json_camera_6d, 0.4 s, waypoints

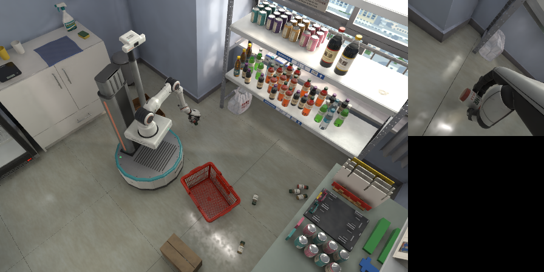R -107 -161 2770, -3 70 72, 79 -42 44, 36, tips 21 38 176, 33 95 177, 9 96 177, -14 60 79, -31 60 72. Base. Camera 2333, 1 -59 -81
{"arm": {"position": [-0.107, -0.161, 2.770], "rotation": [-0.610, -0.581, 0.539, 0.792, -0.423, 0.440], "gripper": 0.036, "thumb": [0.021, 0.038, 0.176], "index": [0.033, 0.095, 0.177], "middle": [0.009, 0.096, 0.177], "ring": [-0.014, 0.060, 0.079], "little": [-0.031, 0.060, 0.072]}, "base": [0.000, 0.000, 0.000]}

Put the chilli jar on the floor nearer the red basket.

{"arm": {"position": [-0.049, -0.164, 2.763], "rotation": [-0.626, -0.571, 0.531, 0.779, -0.438, 0.448], "gripper": 0.021, "thumb": [0.024, 0.063, 0.168], "index": [0.032, 0.082, 0.174], "middle": [0.009, 0.083, 0.173], "ring": [-0.015, 0.060, 0.080], "little": [-0.031, 0.060, 0.072]}, "base": [0.000, 0.000, 0.000]}
